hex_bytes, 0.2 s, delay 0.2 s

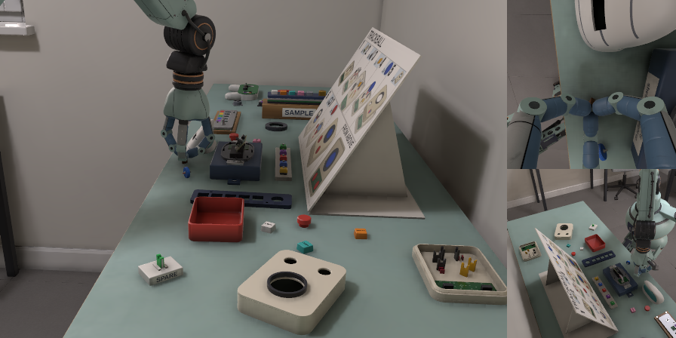R -132 362 1021, -6 100 4, 84 7 -53, 4, tips 0 -9 133, 9 5 133, -9 5 133. Base. Camera 375, 1 35 94, 100 -2 0

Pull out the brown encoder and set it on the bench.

800800800800800800F7880078684D88D84D86777A84D854800800800
